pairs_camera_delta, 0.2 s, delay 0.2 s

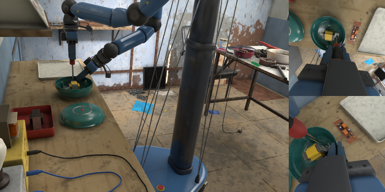R -338 -97 1336, -77 57 28, 6 -38 92, 10. L -351 -194 1246, -8 91 41, -34 -41 84, 30. Base. Camera 1350, 8 -91 -41

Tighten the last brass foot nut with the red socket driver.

R: position x=+0 y=+0 z=+0 rotation rx=+0.9 ry=+0.3 rz=-0.2 grip=-10 | L: position x=+1 y=+1 z=+1 rotation rx=-2.5 ry=+28.1 rz=+12.8 grip=-30 | base forward=+0 left=+0 turn_left=+0.0
